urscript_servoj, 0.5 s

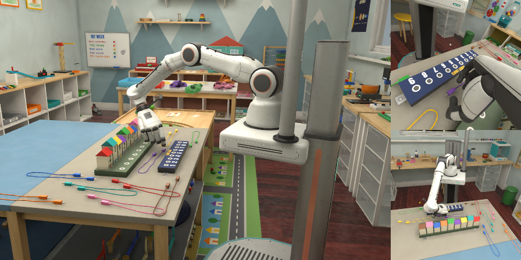R joints 6 69 58 -133 -112 76, 587 -47 796, -20 -21 -96, -73 69 0, 27, tips 23 33 154, 23 101 157, 9 62 105, -14 57 93, -30 55 85. Torso joints 576. Base. Camera -274 1303 1338, 43 -86 -28, -89 -45 2
servoj([0.1058, 1.2120, 1.0084, -2.3201, -1.9576, 1.3300])
rq_move(205)
set_thumb([0.023, 0.033, 0.154])
set_index([0.023, 0.101, 0.157])
set_middle([0.009, 0.062, 0.105])
set_ring([-0.014, 0.057, 0.093])
set_little([-0.030, 0.055, 0.085])
set_torso([0.576])
set_base([0.000, 0.000, 0.0000])

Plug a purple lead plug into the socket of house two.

servoj([0.0917, 1.2251, 1.0180, -2.3452, -1.9411, 1.2983])
rq_move(203)
set_middle([0.009, 0.062, 0.106])
set_ring([-0.015, 0.057, 0.094])
set_little([-0.030, 0.055, 0.084])
set_base([0.000, 0.000, -0.0001])
